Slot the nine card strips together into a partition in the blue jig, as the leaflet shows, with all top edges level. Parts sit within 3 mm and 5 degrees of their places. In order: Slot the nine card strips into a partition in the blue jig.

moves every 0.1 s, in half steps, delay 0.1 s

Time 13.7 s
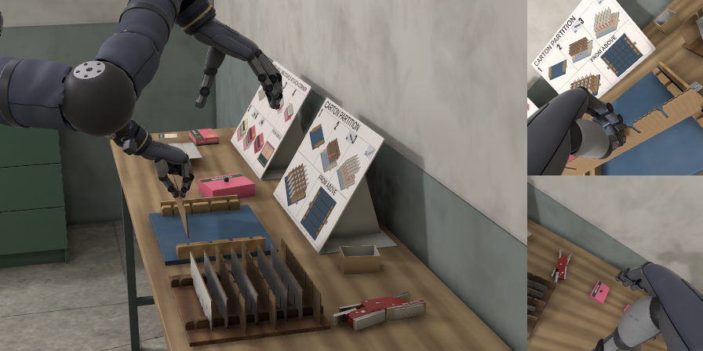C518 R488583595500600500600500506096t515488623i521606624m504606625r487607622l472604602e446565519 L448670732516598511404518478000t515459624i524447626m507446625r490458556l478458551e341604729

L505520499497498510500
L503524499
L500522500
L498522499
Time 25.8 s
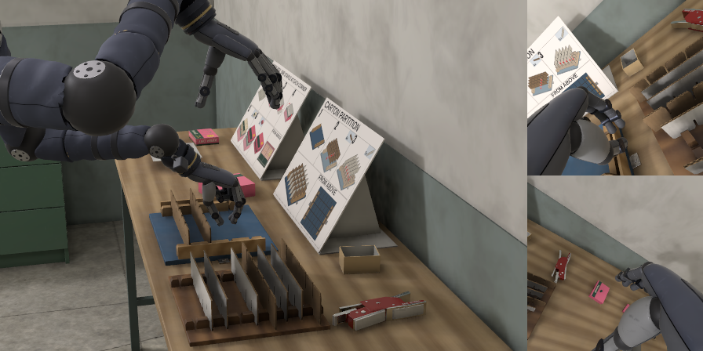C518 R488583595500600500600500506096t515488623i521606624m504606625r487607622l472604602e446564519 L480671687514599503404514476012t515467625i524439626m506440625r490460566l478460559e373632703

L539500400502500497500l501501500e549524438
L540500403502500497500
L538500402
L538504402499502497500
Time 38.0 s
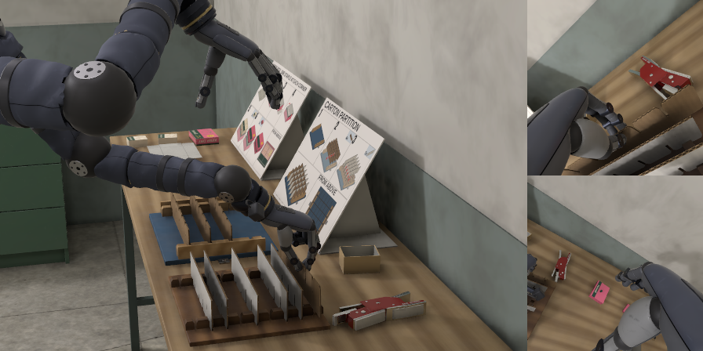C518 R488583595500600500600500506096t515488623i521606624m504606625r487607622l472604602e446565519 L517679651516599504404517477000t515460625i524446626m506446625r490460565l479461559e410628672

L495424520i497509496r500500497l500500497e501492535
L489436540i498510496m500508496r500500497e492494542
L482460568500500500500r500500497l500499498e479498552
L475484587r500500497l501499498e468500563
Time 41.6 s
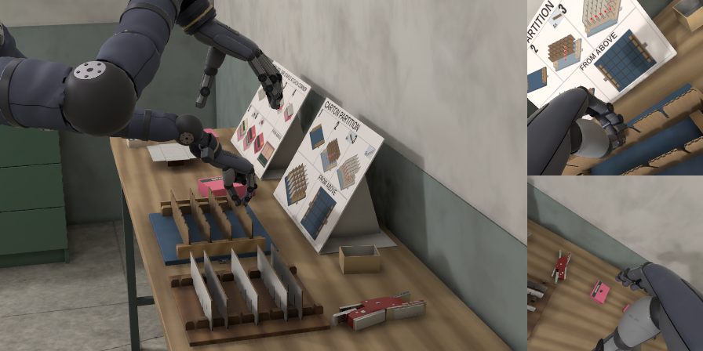C518 R488583595500600500600500507096t515488623i521606624m504606625r487607622l472604602e446565519 L484678739506599512405509472000t515459625i525447625m506446625r490457556l478458550e380617720

L500520504490500497500
L499520506492500498500
L500510504
hold
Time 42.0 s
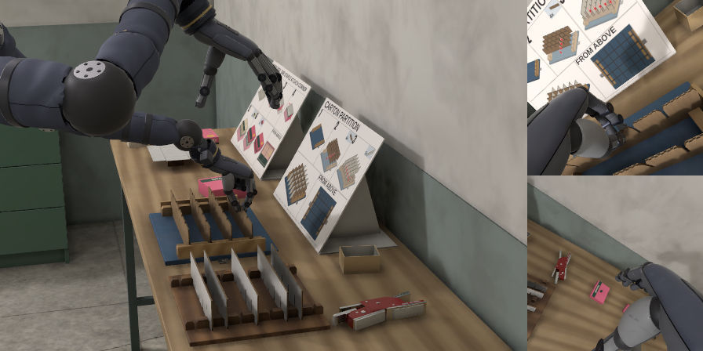C518 R488583595500600500600500507096t515488623i521606624m504606625r487607622l472604602e446565519 L484682740508599506405510471000t515459625i525447625m506446625r490457556l478458550e380617720

hold
L499502502
Lt503486495i497507497m500506497
Lt501495498i499503499m500502499
L500500500t500501500i500499500m500499500
L499498502t500502500i501498500m500498500
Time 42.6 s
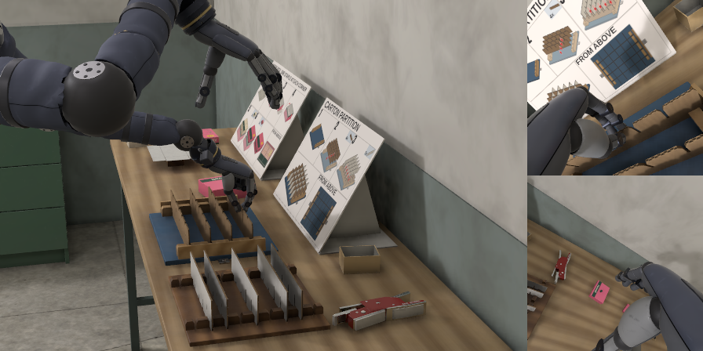C518 R488583594500600500600500506096t515488623i521606624m504606625r487607622l472604602e446565519 L484682740508599506405509471000t515460625i524447625m506445625r490457556l478458550e381617720

L499496502t500503500i500497500m500497500
L500486500t500504500i500496500m500496500
L501474498498500499500t500506500i500494500m500495500r500502504l500502504
L502460492t500504500m500497500r500501503l500501503
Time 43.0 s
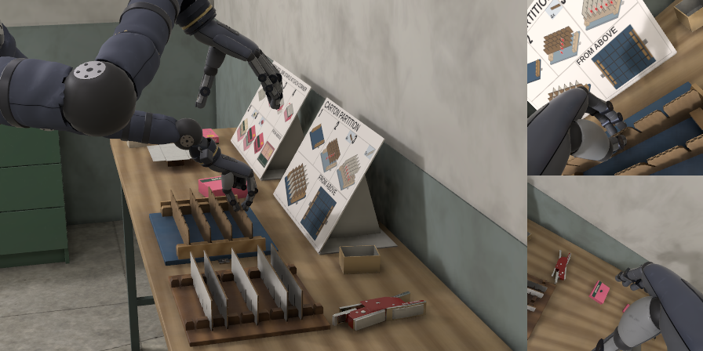C518 R488583595500600500600500506096t515488623i521606624m504606625r487607622l472604602e446565519 L484681741508600506405509471005t515463625i524444625m506442625r490457556l478458550e380616720

L505452484i499497500r500502507l501502506
L512462463496500500500r500500504l500501502
L519480439494502499500r500500504l500500502
L525492417492502498500r500500502l500500502
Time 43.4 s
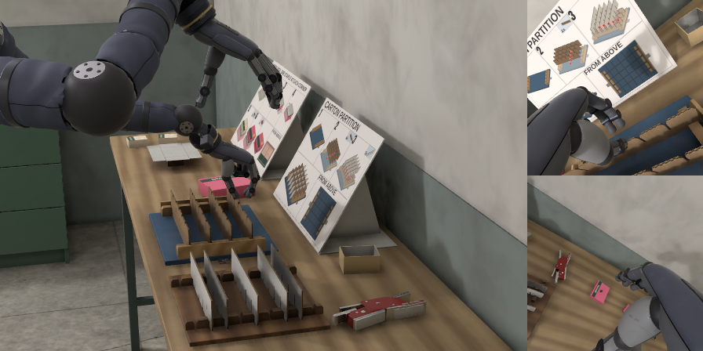C518 R488583595500600500600500506096t515488623i521606624m504606625r487607622l472604602e446565519 L485672736508600504405509471013t515467625i524439625m506439625r490459562l479460556e379615722

L528498408492502498500r500500502
L528500403491502499500r500500502e522522469
L528500403489502498500r500500502l500500502e525520468
L528500403490502497500r500501501
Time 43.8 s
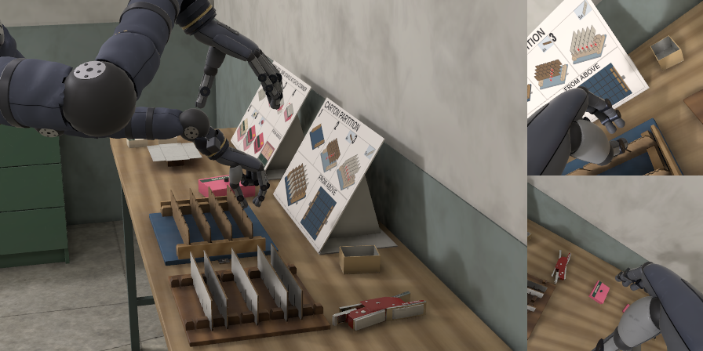C518 R488583595500600500600500506096t515488623i521606624m504606625r487607622l472604602e446564519 L492671714510599497404508472013t515467625i523439625m506439625r490459565l478460558e385621714

L527500405490502497500
L528498403490502497500l501501501
L528500403492502498500
L527502405492502498500
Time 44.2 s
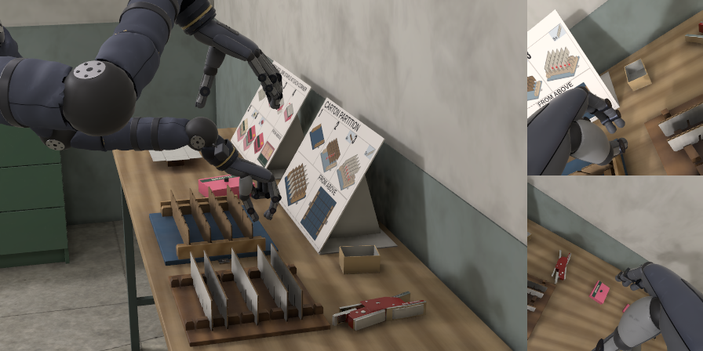C518 R488583595500600500600500506096t515488623i521606624m504606625r487607622l472604602e446565519 L498671695512599490404509473013t515467625i523439625m506439625r490460566l478461559e389625707

L529500406489502498500
L529502406489502498500
L527506405490502497500
L525516413492502498500
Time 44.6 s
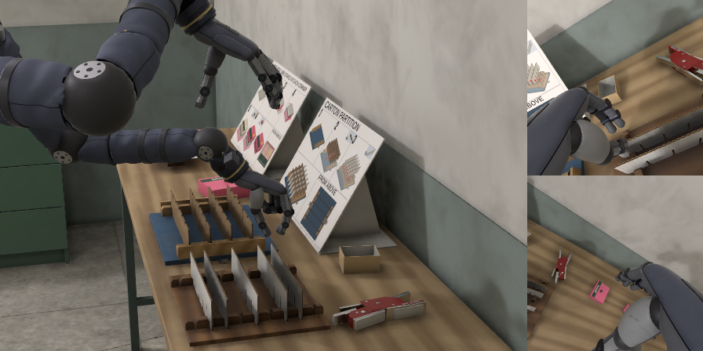C518 R488583595500600500600500506096t515488623i521606624m504606625r487607622l472604602e446565519 L504672673513598483404508473013t515467625i523439625m506439625r490460566l479461560e396629695

L521522424494502499500
L514520448495502497500
L507516472
L503508490
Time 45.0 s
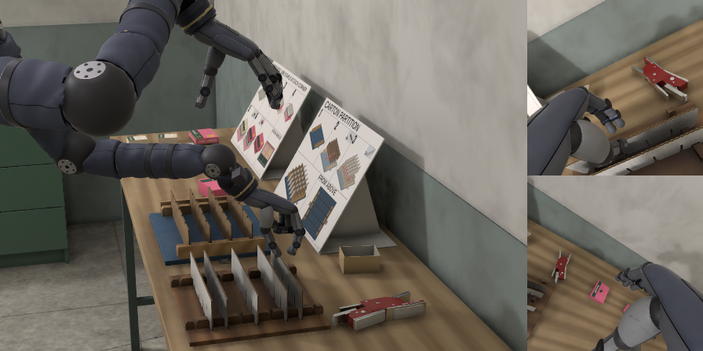C518 R488583594500600500600500506096t515488623i521606624m504606625r487607622l472604602e446565519 L509676656514596477404508475013t515467625i523439625m506439625r490460566l479461560e401631684

hold
hold
hold
L497512501
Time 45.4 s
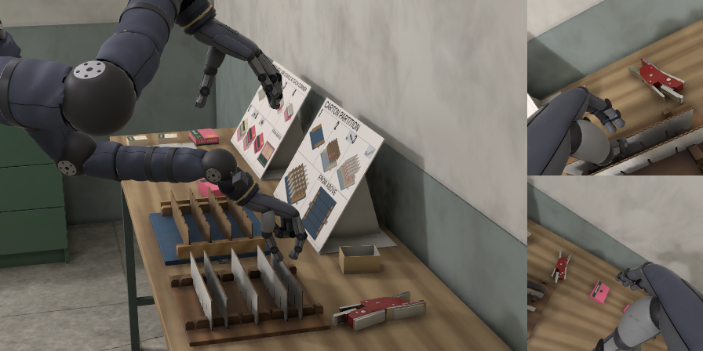C518 R488583595500600500600500507096t515488623i521606624m504606625r487607622l472604602e446565519 L509677655514596477404508475013t515467625i523439625m506439625r490460566l479461560e401632683

L497526501
L497530501
L499528502
L500516500
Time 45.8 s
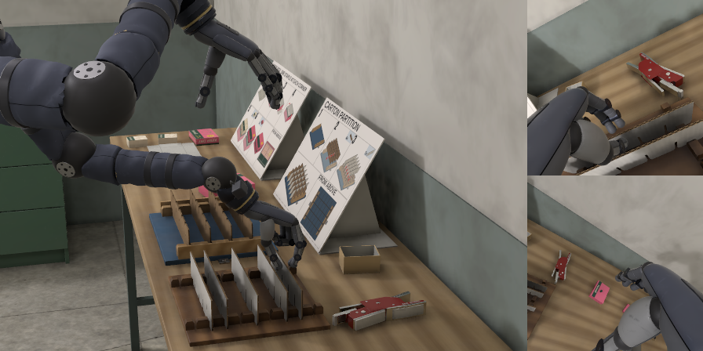C518 R488583595500600500600500506096t515488623i521606624m504606625r487607622l472604602e446565519 L509682655514596477404508475013t515467625i523439625m506439625r490460566l479461560e401632682

L500504500
hold
hold
L500500500t500494500i500505500m500504500
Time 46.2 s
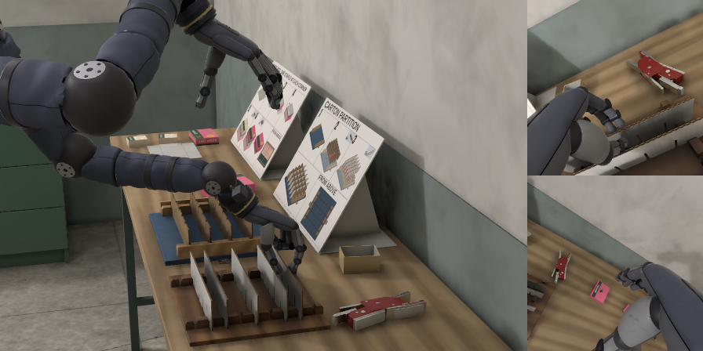C518 R488583594500600500600500506096t515488623i521606624m504606625r487607622l472604602e446565519 L509683655514596477404508475013t515467625i523439625m506439625r490460566l479461560e401632682

hold
Lt500494500i500505500m500504500
Lt500494500i500506500m500505500
Lt500495500i500505500
